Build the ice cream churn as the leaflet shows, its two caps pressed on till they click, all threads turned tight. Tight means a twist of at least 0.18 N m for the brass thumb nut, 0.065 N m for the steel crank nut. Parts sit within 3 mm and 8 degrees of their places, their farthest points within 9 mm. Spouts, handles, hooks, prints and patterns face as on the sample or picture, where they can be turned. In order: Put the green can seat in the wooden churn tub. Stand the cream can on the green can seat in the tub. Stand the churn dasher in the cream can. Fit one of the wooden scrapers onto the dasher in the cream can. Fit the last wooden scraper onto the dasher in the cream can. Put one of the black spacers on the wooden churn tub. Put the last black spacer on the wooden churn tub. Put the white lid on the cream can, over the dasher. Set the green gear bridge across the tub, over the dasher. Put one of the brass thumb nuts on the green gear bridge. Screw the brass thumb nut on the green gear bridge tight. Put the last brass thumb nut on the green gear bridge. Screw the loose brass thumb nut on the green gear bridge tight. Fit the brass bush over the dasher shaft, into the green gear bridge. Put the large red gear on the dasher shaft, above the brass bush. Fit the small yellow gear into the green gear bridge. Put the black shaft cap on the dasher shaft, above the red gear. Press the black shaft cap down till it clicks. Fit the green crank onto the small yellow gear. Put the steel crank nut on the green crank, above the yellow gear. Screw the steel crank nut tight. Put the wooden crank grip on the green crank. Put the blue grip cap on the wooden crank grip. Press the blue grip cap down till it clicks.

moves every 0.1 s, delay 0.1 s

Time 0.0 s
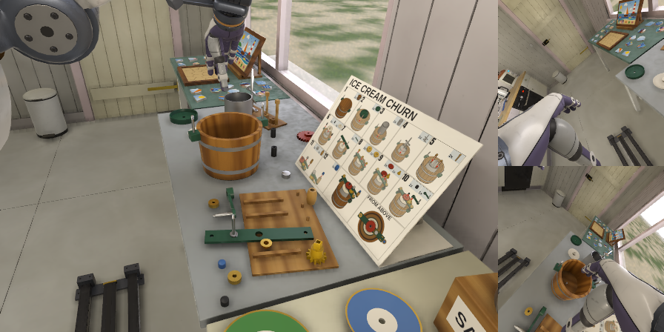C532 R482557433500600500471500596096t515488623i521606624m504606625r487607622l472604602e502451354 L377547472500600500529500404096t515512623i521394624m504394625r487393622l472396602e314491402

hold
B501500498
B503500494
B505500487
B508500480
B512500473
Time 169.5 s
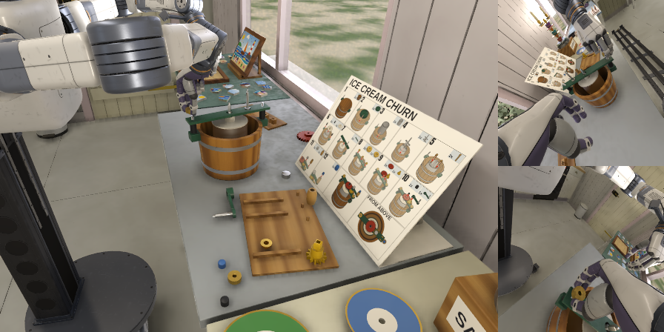C532 R459588465501600500446500584020t515530625i524563625m507565626r490542556l478541551e459528367 L462581531500600500439500579035t515478625i524428626m506429625r490460566l479461560e378535591

R500506500
R500508500
R500509500
Rt502513496r499501499
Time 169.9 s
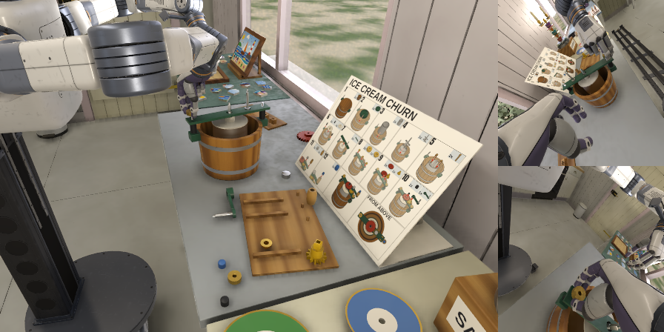C532 R459591465500600500447500585020t515530625i524563625m507565626r490542556l478541551e459530367 L462581531500600500439500579035t515478625i524428626m506429625r490460566l479461560e378535591

hold
hold
R500501500500519500500e494487491
R499501501500539500500e488468488
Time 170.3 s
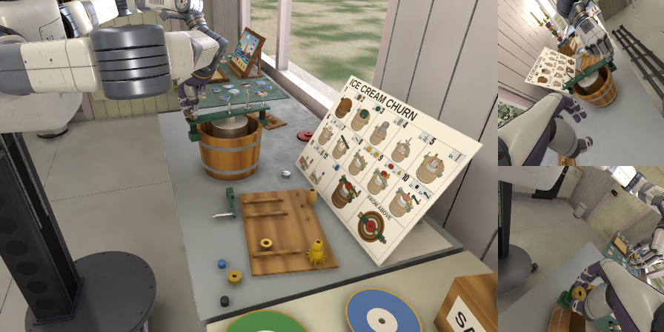C532 R459592465500600500447500585020t515529624i524563625m507565626r490543556l478541551e458529367 L462581531500600500439500579035t515478625i524428626m506429625r490460566l479461560e378535591

R499500500500546500500e484452490
R499500500501539500500
R500500501501532500500
R500500500500529500500
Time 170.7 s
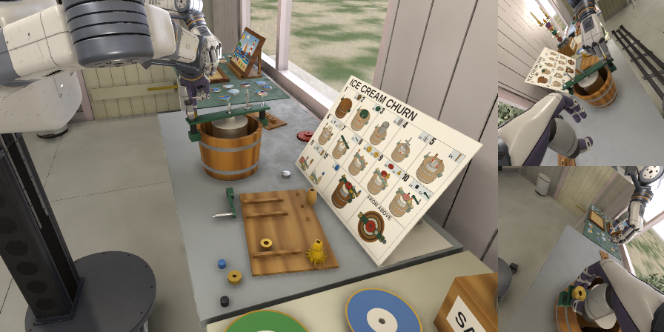C532 R459592465501600500498500600020t515530624i524563625m507565626r490543556l478541551e453513365 L462581531500600500439500579035t515478625i524428626m506429625r490460566l479461560e378536591

R499500500500528501500e492471513
R499501500500530501500e500497504
R499501500500532500500e508521496
R499500500500534500500e513534496
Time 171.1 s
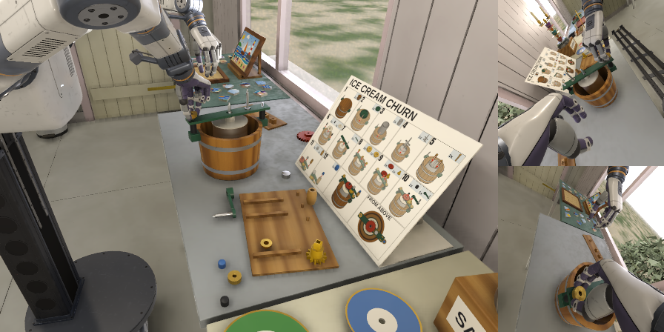C532 R459592465500600500534500594020t515530624i524563625m507566626r490543556l478541551e452508367 L462581531500600500439500579035t515478625i524428626m506429625r490460566l479461560e378536591

R500500500501528500500t502506499i499497500m500496499e512530499
R500499500t500499500i500499500m500499500
R500499500500506500500t500498500i500502500m500502500
Rt500496500i500504500m500504500
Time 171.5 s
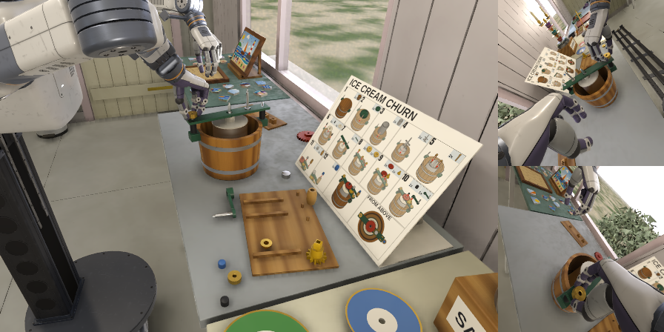C532 R459592465500600501560499580022t515528625i524564626m507566626r490543556l478541551e455516367 L462581531500600500439500579035t515478625i524428626m506429625r490460566l479461560e378535591

Rt500496500i500505500m500504500
R500500500m500503500r500500501
Rr500499502l501498503
Rm500500499r500498506l500498505
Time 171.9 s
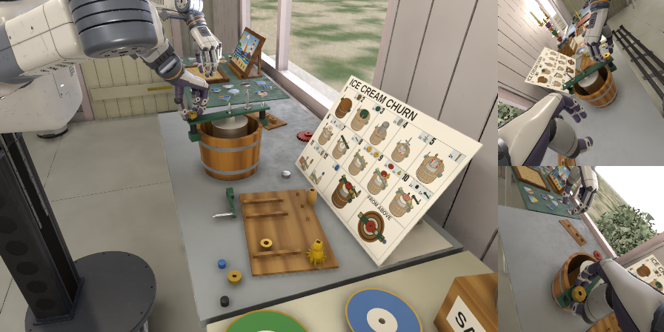C532 R459592465500600500561499579030t515525624i524569626m507570626r490543556l478541551e455516367 L462581531500600500439500579035t515478625i524428626m506429625r490460566l479461560e378535591

Rr500499504
hold
Ri499501500r500498503l501500502
Rr500498504
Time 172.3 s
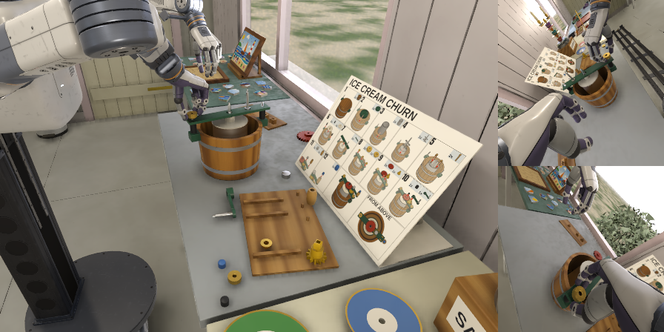C532 R459592465500600500561499579031t515524624i524569626m507570625r490541561l478539556e455516367 L462581531500600500439500579035t515478625i524428626m506429625r490460566l479461560e378535591

Rl501500502
R500500502r500500502l500500502
R499500509r500501501
R498499517500501500500r500501501
